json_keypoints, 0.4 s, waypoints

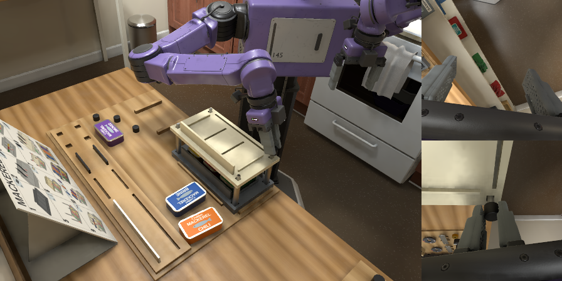R 493 -132 162, 22 29 -93, -79 61 0, 20. L 346 97 258, 0 0 -100, 0 100 0, 94. Base. Camera 1132 -341 757, -74 6 -67, 4 100 4
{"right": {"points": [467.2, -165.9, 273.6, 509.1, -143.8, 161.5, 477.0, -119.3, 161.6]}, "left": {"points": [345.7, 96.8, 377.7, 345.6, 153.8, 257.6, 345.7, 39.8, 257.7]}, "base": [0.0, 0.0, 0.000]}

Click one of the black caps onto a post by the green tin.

{"right": {"points": [466.3, -165.8, 269.1, 500.1, -137.6, 157.0, 484.0, -125.3, 157.0]}, "left": {"points": [345.2, 96.6, 377.5, 345.1, 153.6, 257.5, 345.2, 39.6, 257.5]}, "base": [-0.1, 0.0, 0.001]}
